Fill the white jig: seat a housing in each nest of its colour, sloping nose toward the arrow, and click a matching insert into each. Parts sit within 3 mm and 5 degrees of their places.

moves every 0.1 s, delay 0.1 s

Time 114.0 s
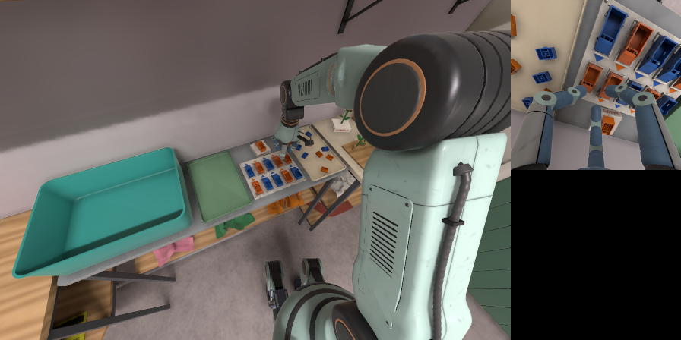C556 R532633367499600501401499485033t500475646i521512647m479512646e546528292

R542502528500534500500
R542503528500534500500
R542504528500534500500
R539505526500532500500
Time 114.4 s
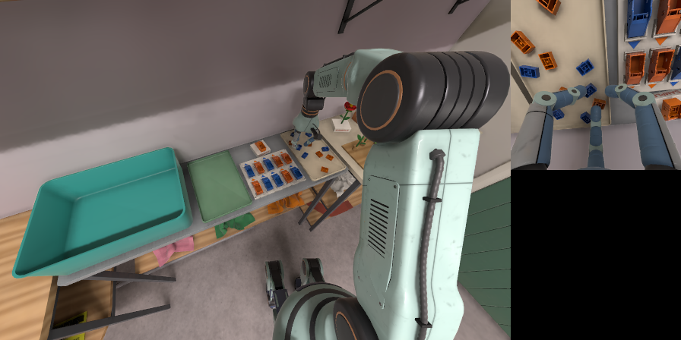C556 R550634379499600500407499535033t500475646i521512647m479512646e552535300

R531506521500526500500
R523508516500520499500
R514509509500512499500
R506509504501505500500
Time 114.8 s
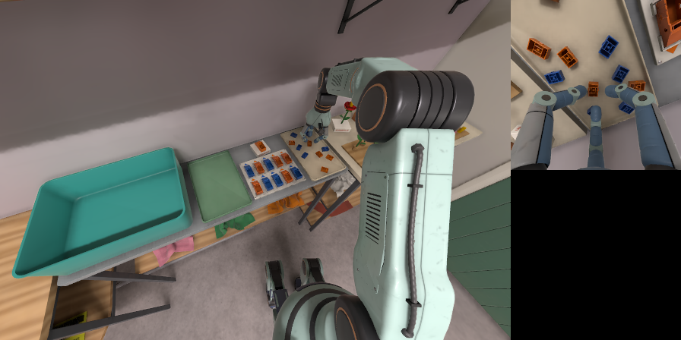C556 R560637386499600500421500561033t500475646i521512647m479512646e556542305

R501505501501501500500
hold
hold
hold
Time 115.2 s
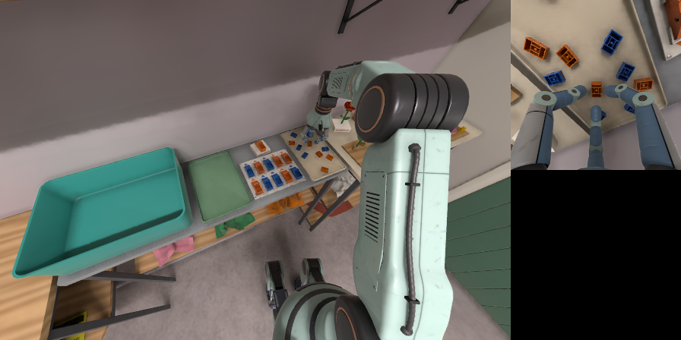C556 R561639387499600500422499563033t500475646i521512647m479512646e557543307

hold
R499504501
R499508501
R499510501
R500510500
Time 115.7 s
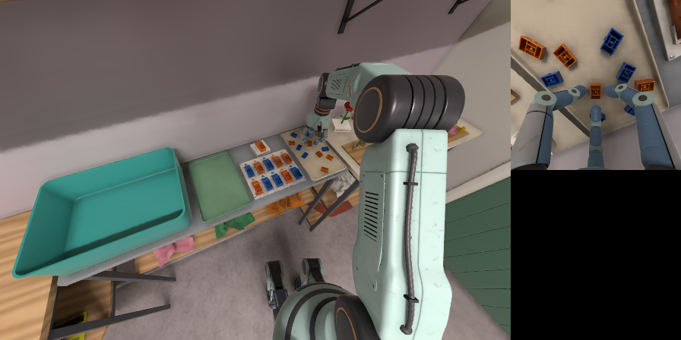C556 R561641387499600500422499563033t500475646i521512647m479512646e557544307

R500509500
R500507500
hold
hold
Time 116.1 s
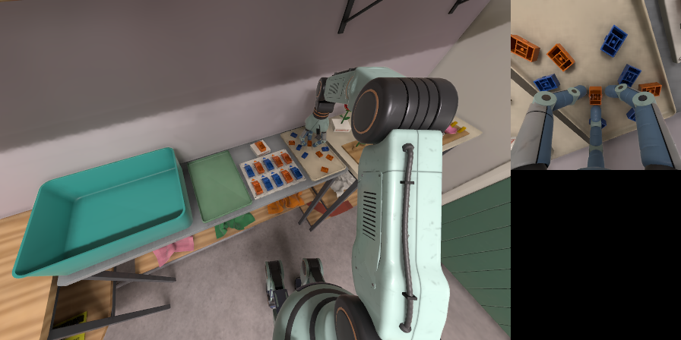C556 R561644387499600500422499563033t500475646i521512646m479512646e557545308

R500499499
R500498499
R500499500t500503499i496497498m504497498
Rt500504499i494497498m505497498
R500501500t500504500i496498500m503498500
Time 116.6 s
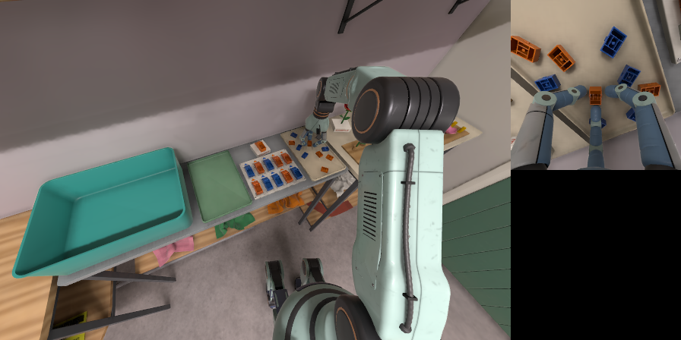C556 R561644387499600500422499563031t500476646i520512646m480512646e557545308

Rt500503501
Rt500503501i499499502m501499502
Rt500504501i497498501m503499501
Rt500505500i496498500m504498500
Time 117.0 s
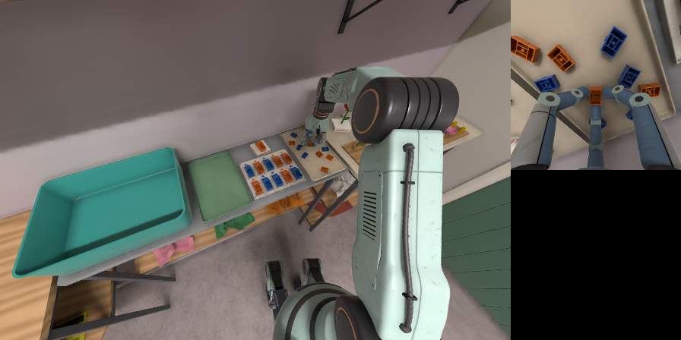C556 R561644387499600500422499563023t500480647i517510646m483510646e557545308

Rt500501500i499499500m501499500
Rt500504498i495497497m505497497
Rt500505497i493496496m506496496
Ri494496497m506497497
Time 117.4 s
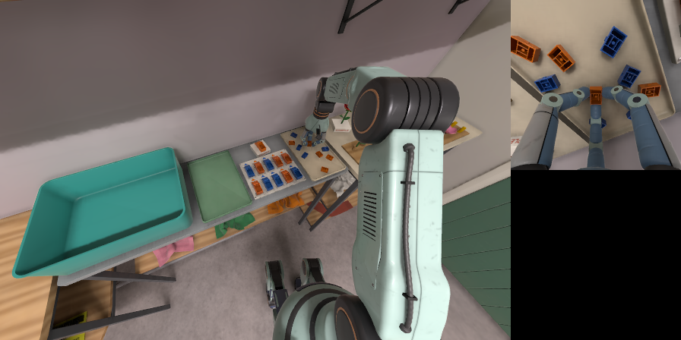C556 R561644387499600500422499563020t500482647i515509647m485509647e557545308

Rm505497498
Rt500504498
hold
hold
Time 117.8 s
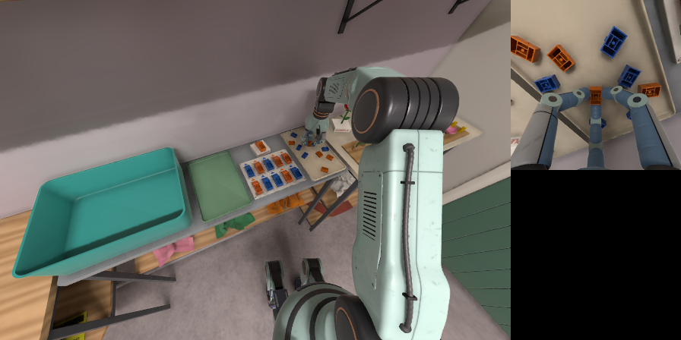C556 R561644387499600500422499563019t500482646i515509647m485509646e557545308

R500494500
R499488499
R493483493500498500500
R486482485500496501500
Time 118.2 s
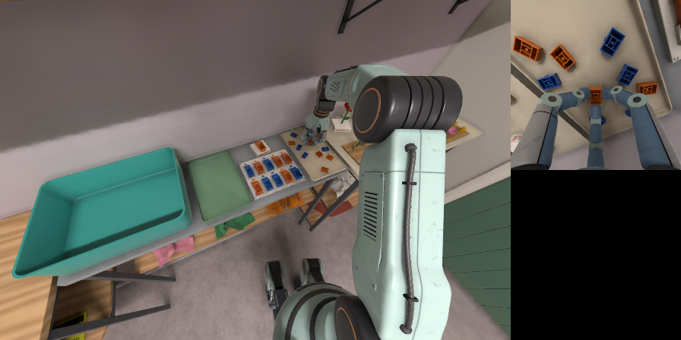C556 R560641387499600500422499563019t500482646i515509647m485509646e557544307

R476485475501493502500
R468489467502491503500
R463493463503490503500
R463496461503489503500
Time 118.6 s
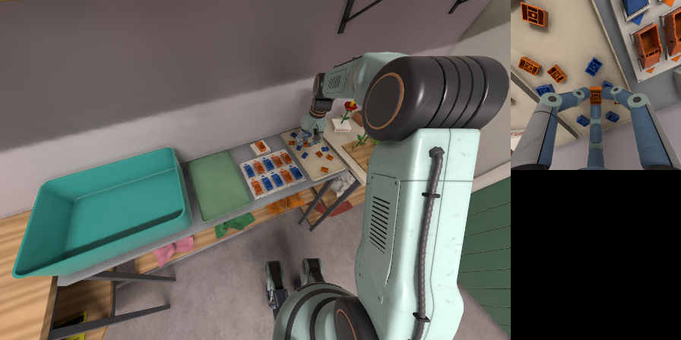C556 R549635374496600503416495554019t500482646i515509647m485509646e552530294

R463497461503489503500
R462498461503489503500
R462499461503489503500
R462500460503489503500
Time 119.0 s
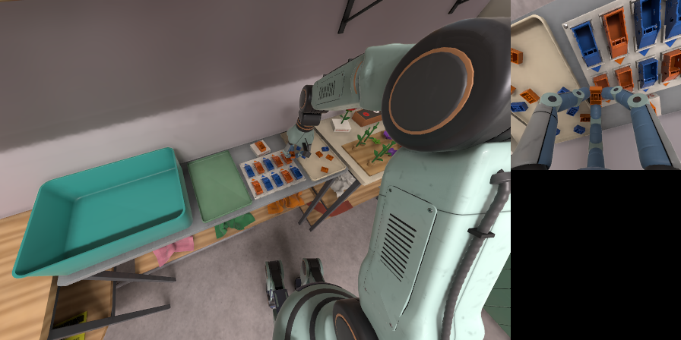C556 R535634359492599507409490541019t500482646i515509647m485509646e549522284

R462500460503489503500
R462500461503490502500
R463501462503490502500
R464502462503490503500
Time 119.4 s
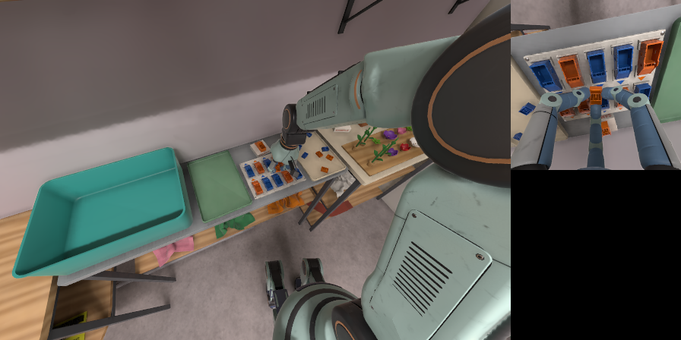C556 R518634342487599511404485525019t500482646i515509647m485509646e546515273

R469502467503491502500
R475502474503492502500
R483503483
R491504491500497501500i495495497
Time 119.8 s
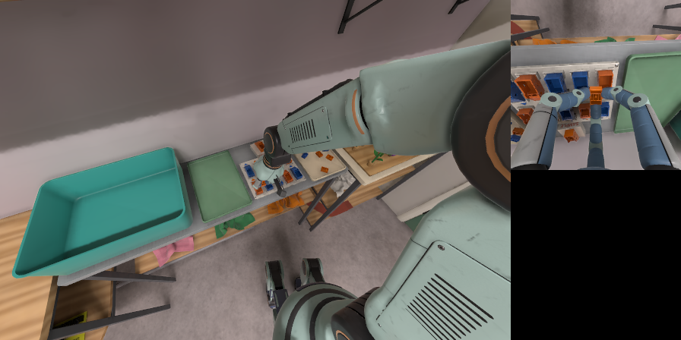C556 R504635326483597514402481510019t500482646i515509647m485509646e545512265

R496503497
hold
R500500500
hold
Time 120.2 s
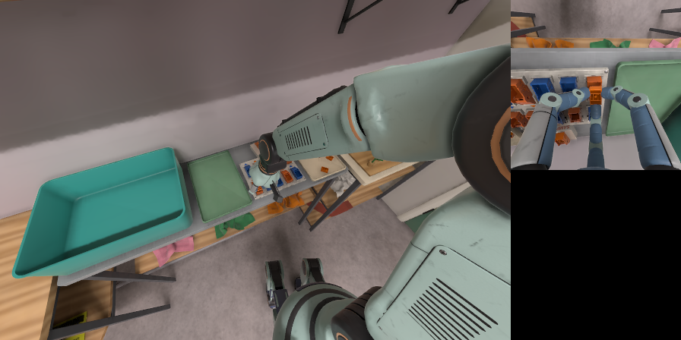C556 R502636325482597514402481508019t500482646i515508646m485509646e545512265

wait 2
R500502500501501500500
R500505500501502501500
R500505500
R500504500
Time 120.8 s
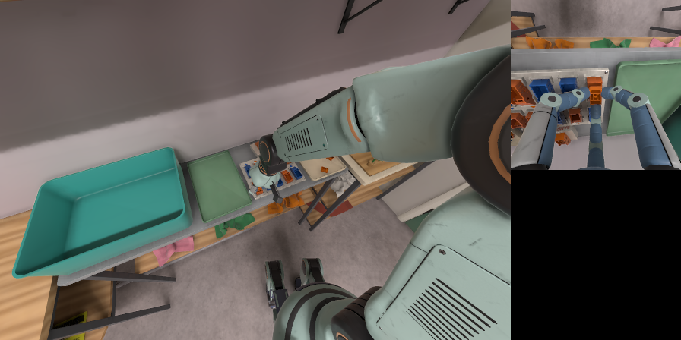C556 R502637325482597515403480510019t500482646i515508646m485509646e544513266

R501503499
R502502499499500499500
R501501500497500495500
R498502501496501492500
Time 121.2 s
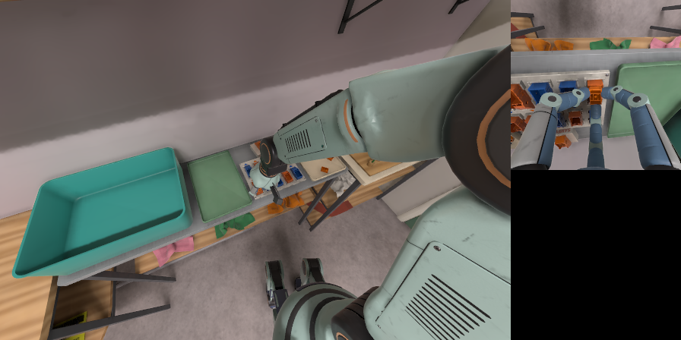C556 R503638324483598514402482510019t500482646i515508646m485509646e543513267

R497502502495501490500
R498502502495501491500t500504499i496498499m503498499
R498502502t500501500i499499500m501499500
R499502501499500498500t500499500i501501500m499501500
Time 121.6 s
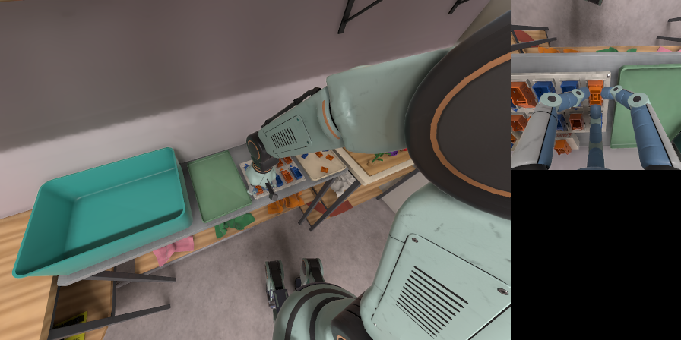C556 R502638325496600507401495512020t500481647i515508646m485508646e540515270

Rt500497500i503502501m497502500
Rt500496499i504503500m496503499
Ri504503501m496502500
Ri504503501
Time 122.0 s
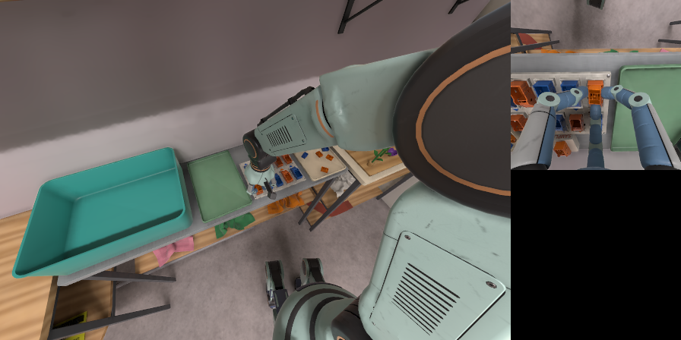C556 R502639325497600506401496512024t500478647i516508645m482510646e540515271

Ri504503501m499501500
R500501500i505503502
R500500500i505503502
R500498500i502502501
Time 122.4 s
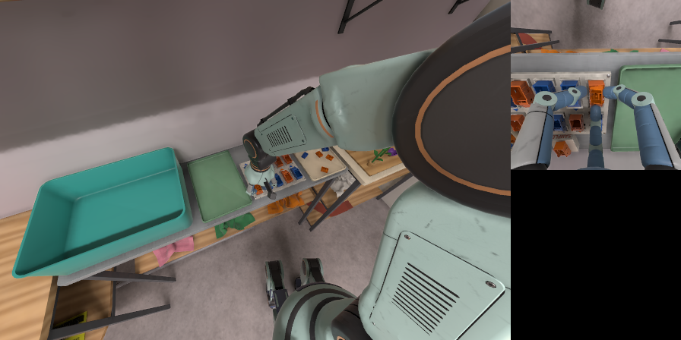C556 R502639325497600506401496512030t500476646i519511646m480511646e540515271

Ri500501500m499501500
Ri499500500
hold
hold
R500500498502500501500
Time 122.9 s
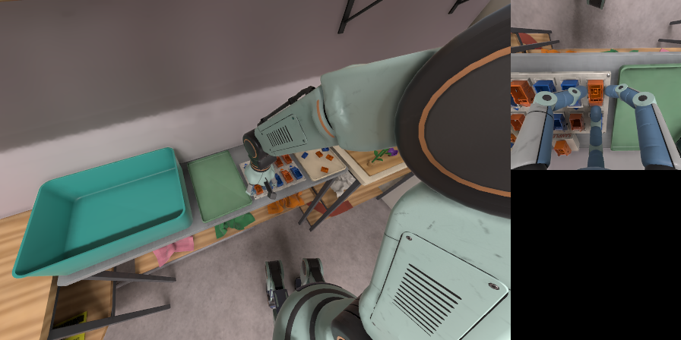C556 R502638325497600507401496512032t500476646i521512647m479512646e540515270

R501500496504499502500
R505501489
R508502484
R505505488
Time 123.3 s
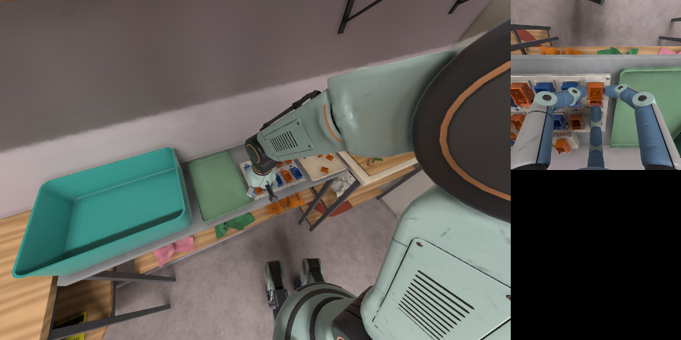C556 R503638323495599510401494511032t500476646i521512647m479512646e541514268

R502507495
R500510499
R500512500
R501515498m499500502
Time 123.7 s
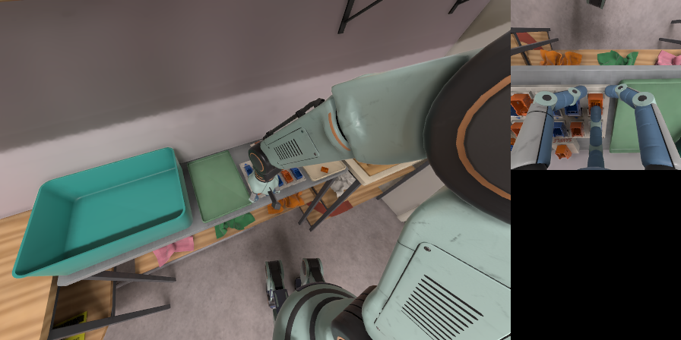C556 R504641320494599511401493511031t500476646i521512647m480512645e542513267

R501517498
R501516497m498501505
Rm497502507
R502515496m496502508
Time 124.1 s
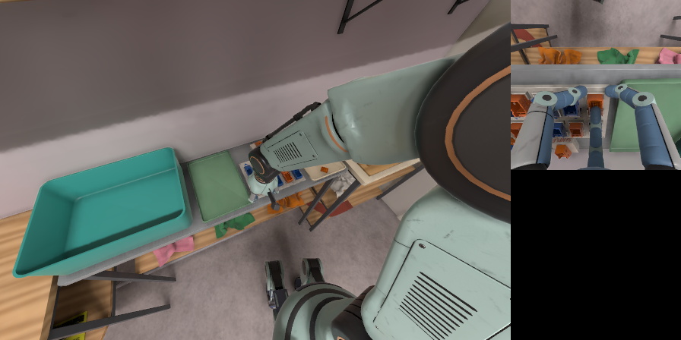C556 R504642321493599513401492511030t500476646i521512647m481511641e541514268

Rm496503509
R502514497m495503509
R502509497m495504510
R502503497m494504509
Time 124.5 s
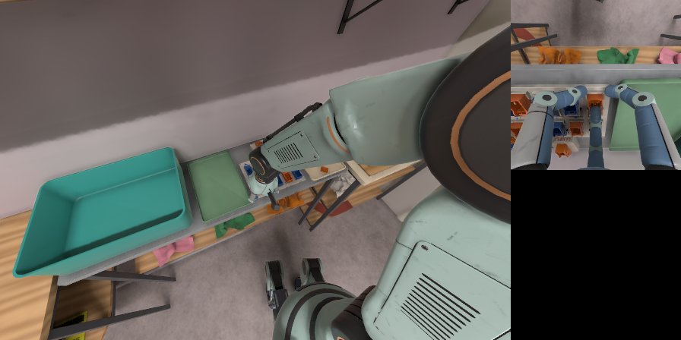C556 R504642321493599514401491511030t500476646i521512647m481511643e541514268

R501498498m493504508
R501494500
R503492504498502499500m494503503
R507492507498505499500m501499497
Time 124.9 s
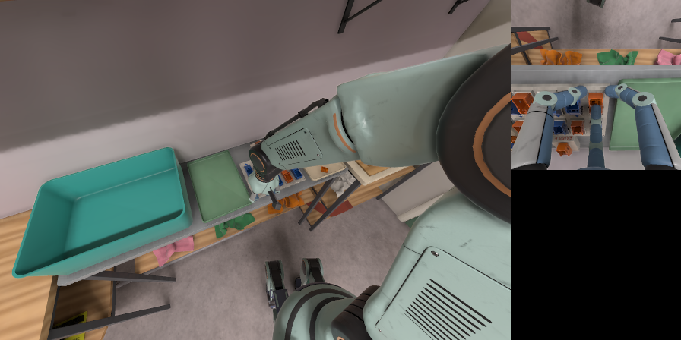C556 R505639320494599511401493511034t500476646i521512647m476514652e543513266

R516494516498511500500m504498495
R526497527497517501500m504498495
R534499534497521501500
R538499538497524501500
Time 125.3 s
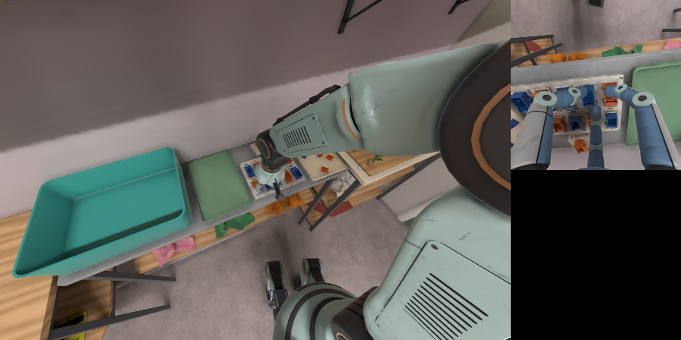C556 R511637326495600509404493526032t500476646i521512647m479512648e544513267

R540499539497525500500
R540500540498525500500
R539501540498525500500
R539501539498525499500
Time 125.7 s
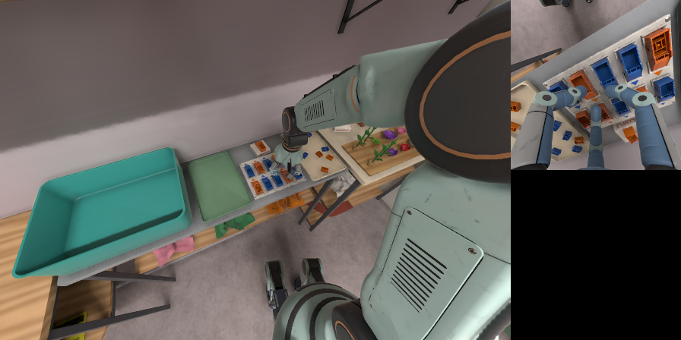C556 R528636344496600505420494559032t500476646i521512647m480512647e546517277

R539501539498525499500
R538502538498524499500
R533503533498521499500
R527504527499517499500
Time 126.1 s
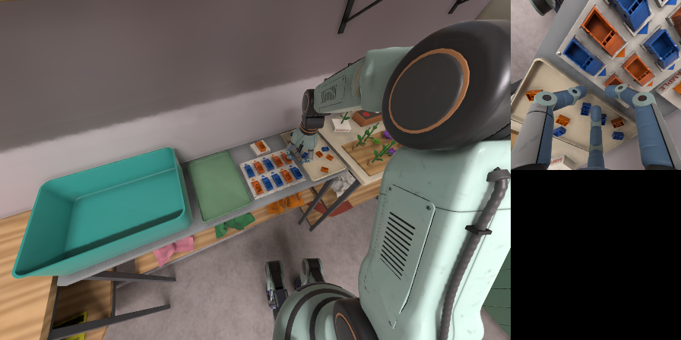C556 R546637362498600501450498587032t500476646i521512647m479512647e551527291

R517504517500511499500
R510505509500506499500
R504503504
hold
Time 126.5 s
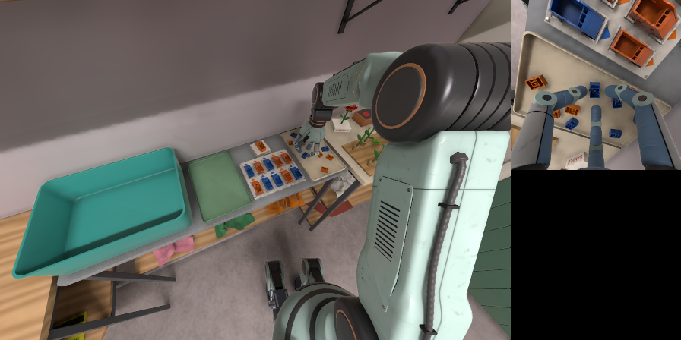C556 R553639369499600500463500593032t500476646i521512647m479512647e553531295

hold
hold
hold
R500504499500501500500
R501509499
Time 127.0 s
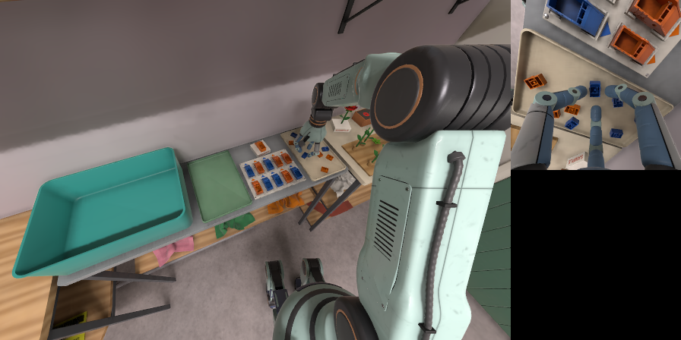C556 R553639369499600500463499593032t500476646i521512647m479512647e553531295

R501510500
R500509500i499499499m501499499
R500507500t500503499i495497498m505496498
R500505500t500499500i500499500m500499500
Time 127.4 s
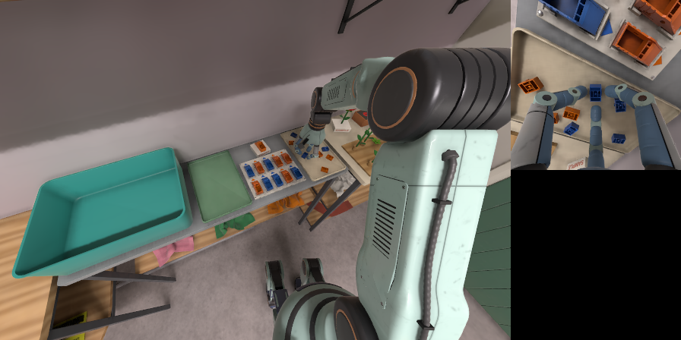C556 R553642369499600500464499593031t500476646i521512647m480512647e553532297

R500503500t500502499i497498499m504498499
Rt500503500i496498499m504498499
Rt500504499
Rt500502501i498499501m502499501
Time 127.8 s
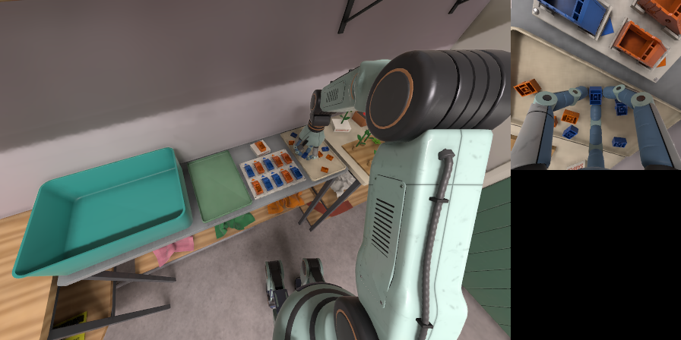C556 R553644369499600500464499593024t500478646i517510645m483510645e553533297

Rt500502501i501501501m502499501
Rt500501500i499499500m501499500
Ri498499499m502499499
Rt500503499i496497499m504498498
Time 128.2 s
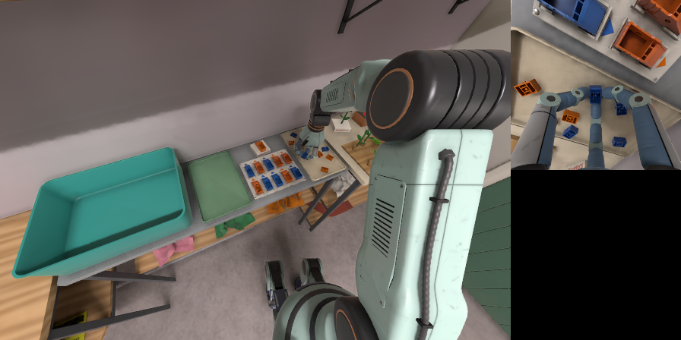C556 R553644369499600500464499593021t500480646i516509646m485509646e553532297

Ri496498499
Ri497498499
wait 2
R500495500
R499490499
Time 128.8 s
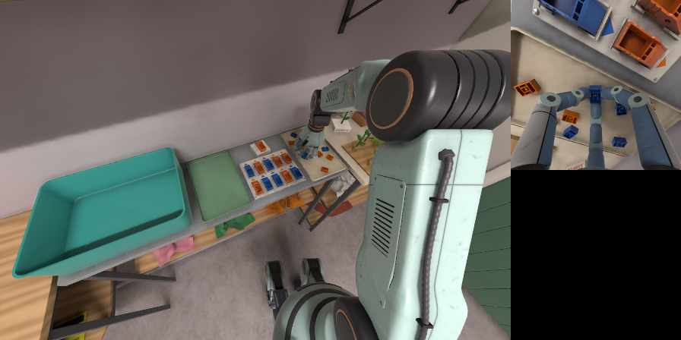C556 R553643369499600500464499593019t500481646i515509646m486508646e553532297

R494484497501497501500
R487481495501493501500
R475484490502487502500
R464489486503482503500
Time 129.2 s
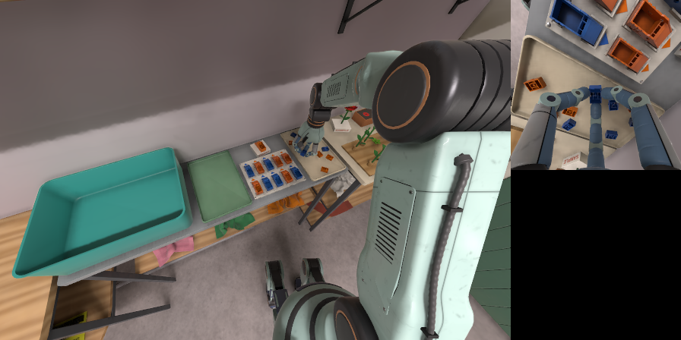C556 R547636367498600502454497589019t500481646i515509646m486508646e551527292

R458493482503478503500
R455495481504476503500
R453497480505476503500
R452499480505476503500
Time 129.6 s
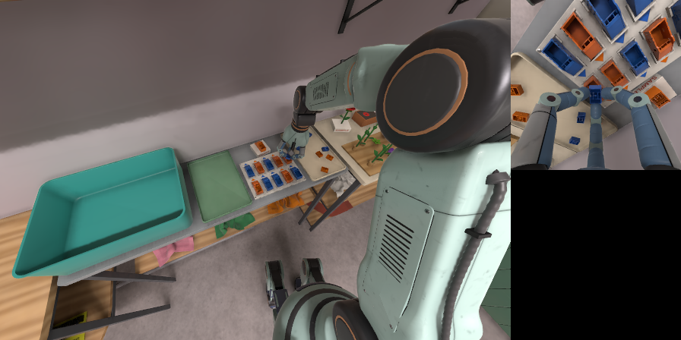C556 R528634358492599507427489567019t500481646i515509646m486508646e546522284

R454500481505476503500t500503499m503497499
R454500481505476502500i497498499m504497498
R455500481506476502500t500504498i496498499
R456502482506477502500
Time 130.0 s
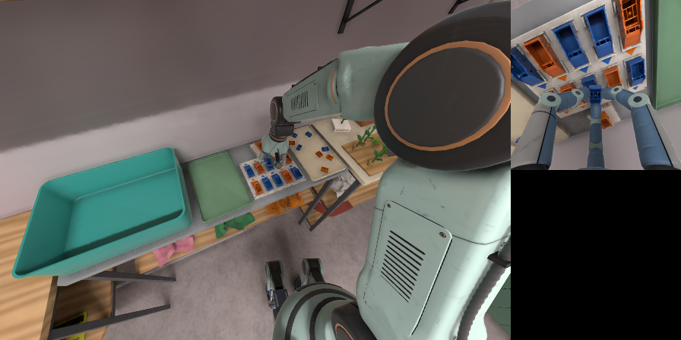C556 R510634350487599511410484540019t500481646i515509646m486508646e543520280

R464503485505482501500
R471503488504485501500
R482503492503490501500
R490504496501495501500
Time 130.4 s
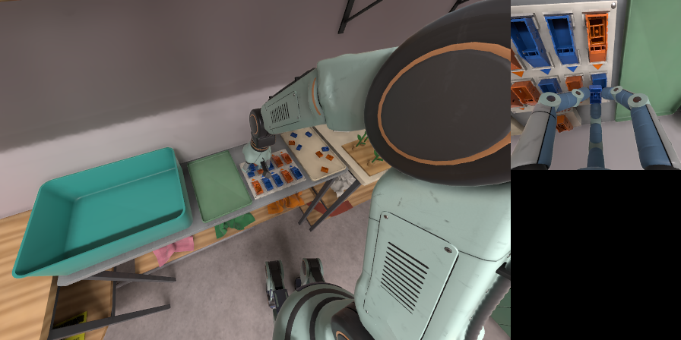C556 R495635344482597514403480514019t500482646i515509646m486508646e539519277

hold
R499501500
hold
hold
hold
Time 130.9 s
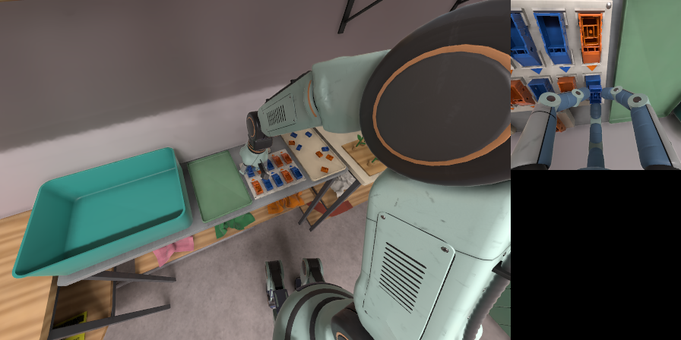C556 R494636344481597514403480511019t500482646i515509646m486508646e538519277

R500503500501500500500
R500506501
R500506501
R501504500
R502503499
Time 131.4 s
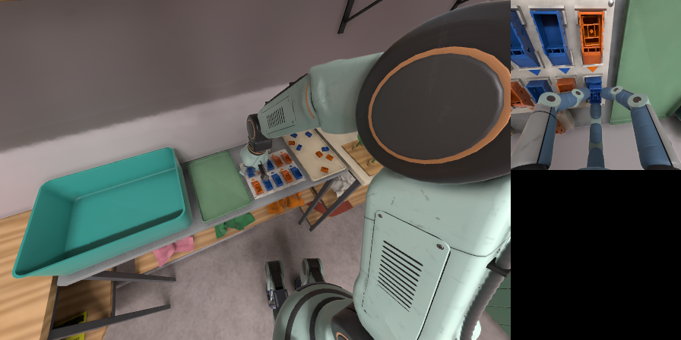C556 R494637344481597515403480511019t500482646i515509646m486508646e538520278

R503503499499500499500i497497498m506498497
R500503500497500495500
R497502502496501491500
R497502502495501490500t500503499i499497499m505498498
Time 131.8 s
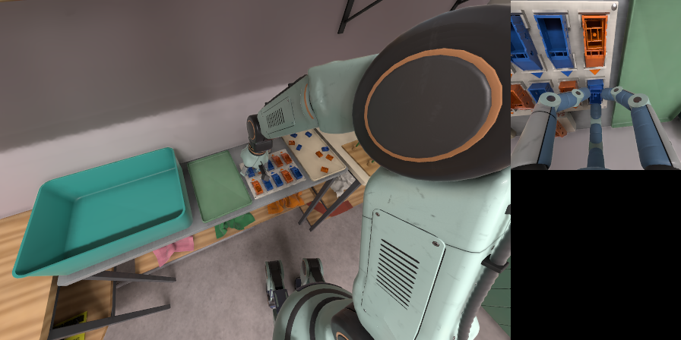C556 R494638344484598513402483511018t500482646i514509646m486508645e537520279

R498503502495501491500t500502500m503498499
Rt500501500i499500500m501499500
R499502501t500499499i500501500m499501500
Rt500497499i502503501m497502500
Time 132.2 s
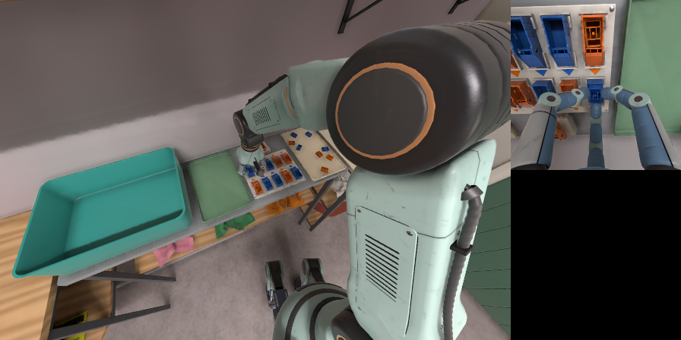C556 R494639344496600507401495514019t500481646i515508645m486508646e533523282

Ri503503501m497502500
hold
hold
R500500500i503503501
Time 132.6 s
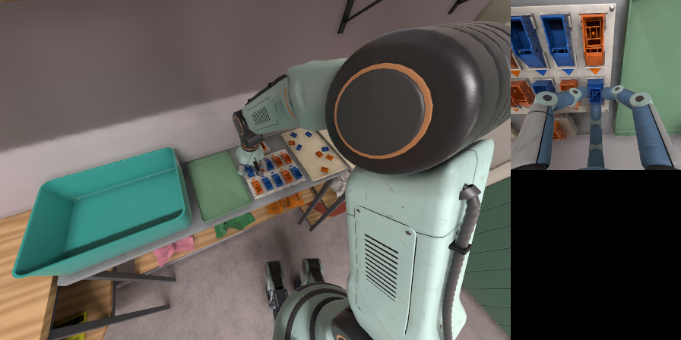C556 R494639344496600507401495514024t500478646i516509645m483510646e533523282

R500499500
Ri503503501
hold
Rt500499501i501500501m498501500
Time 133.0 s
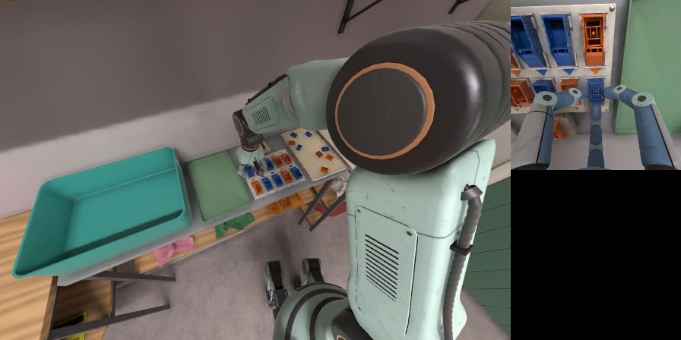C556 R494638344496600507401495514027t500478646i519512645m483510646e533523282

Ri501500501m497501501
Rt500499501
R500499498501499500500m498501500
R501499495502498500500m499501500
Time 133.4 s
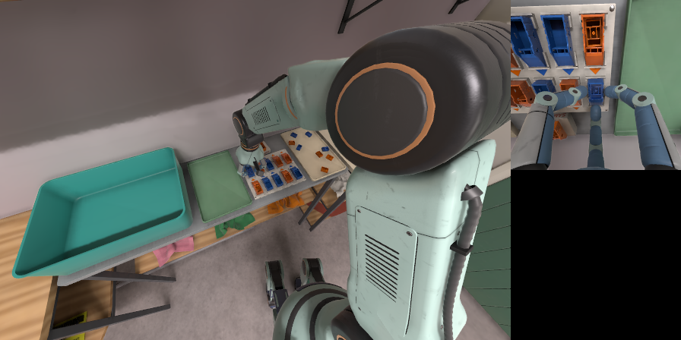C556 R494638344496600507401495513030t500477647i520512647m480511647e533523282

R505501488502498500500
R507503482
R506504486i501500500
R503508492
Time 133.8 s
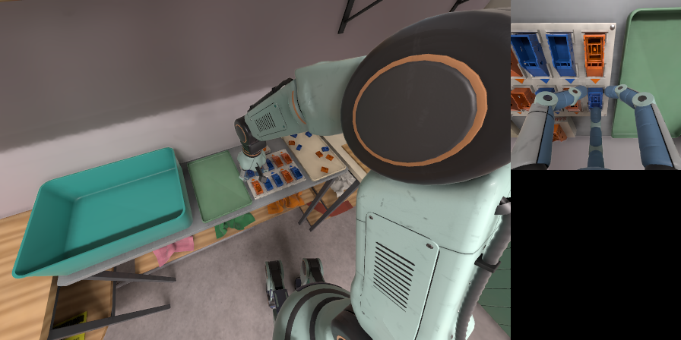C556 R496639339495599510401494511037t500477647i520512647m472516648e535520278

R501512497m508496498
R501516497m510494498
R502518496m512494499
R502520496m513494499
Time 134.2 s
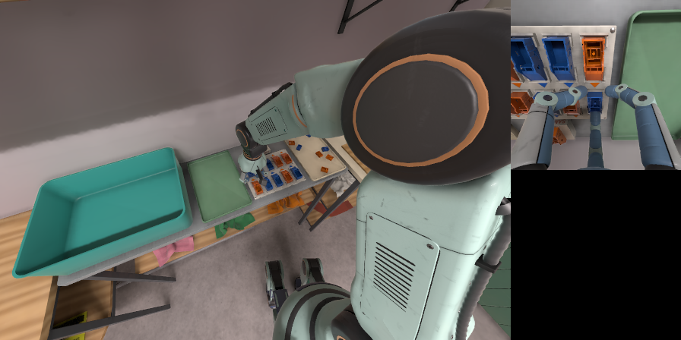C556 R495641339494599513401493511037t500476647i521512647m472515645e535520279

R503520495m514494500
Rm515493501
Rm516493501
Rm517492501
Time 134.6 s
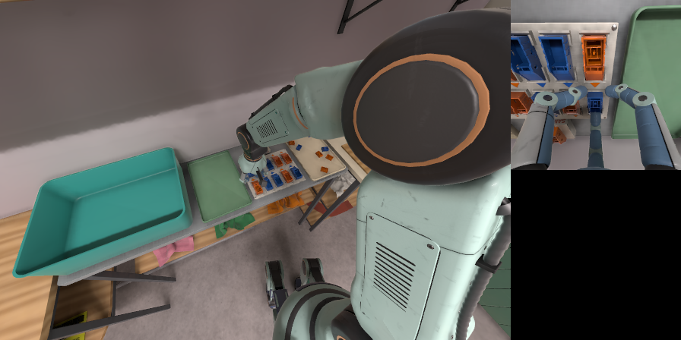C556 R495641340493599514401492511037t500476647i521512647m473515644e535520279

Rm518491501
R503521494m519491501
R503523494m520491500
Rm520491500
Rm520491500
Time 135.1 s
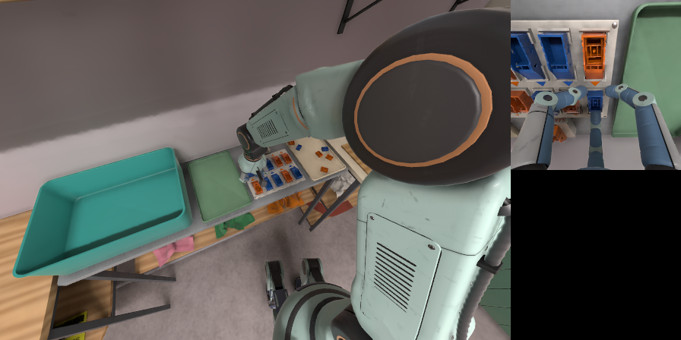C556 R495641340493598516401491511035t500476647i521512647m475514645e535520279

Rm520490500
Rm521490500
R503523492m521490499
R502517495493500497500m521490499
R501510498494500497500m522490498
R500504500496500498500
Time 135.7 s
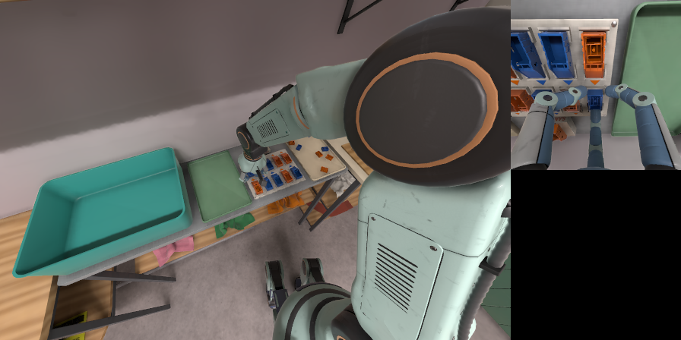C556 R495640341493599515401491511033t500476647i521512647m478512648e535520278

R499500502499500499500m520491495
R498497503501500500500m517492494
R497495505503500502500m514494493
R497494507505500502500m510497494
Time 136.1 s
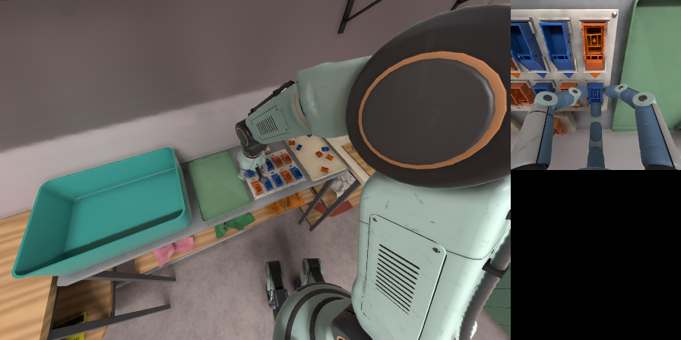C556 R494638342492598517401491510026t500476647i521512647m486508649e536520277

R496495509505500502500m503500496
R496498509m491505501
R498501507501500501500m485507503
R499502503m486506504
